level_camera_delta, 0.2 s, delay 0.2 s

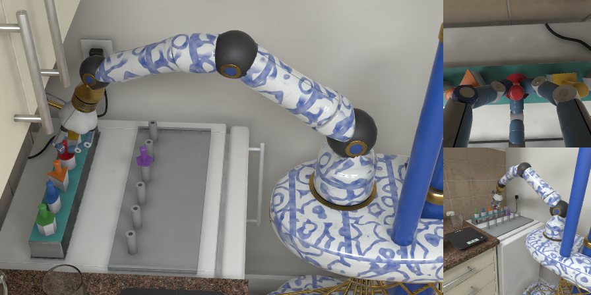R -381 1122 1227, -41 91 4, 54 21 82, 10, tips 0 -14 145, 13 5 145, -10 5 145. Base. Camera 2091, 0 68 74, 100 0 0

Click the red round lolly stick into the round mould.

R499498500500500499501t500499500i501501500m499500500 B500500500
